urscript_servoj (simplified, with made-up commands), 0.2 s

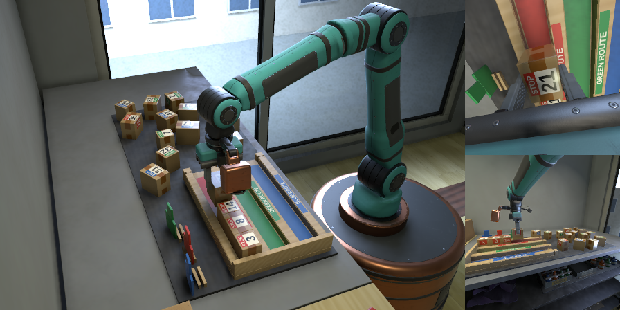R joints -31 11 93 0 76 -78, 663 370 117, 0 -1 -100, -94 -33 0, 49. Camera 676 1324 852, -4 -83 -56, -100 5 0
servoj([-0.5453, 0.1986, 1.6218, -0.0020, 1.3197, -1.3592])
rq_move(141)

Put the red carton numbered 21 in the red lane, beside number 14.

servoj([-0.5466, 0.2027, 1.6358, 0.0015, 1.2988, -1.3574])
rq_move(147)
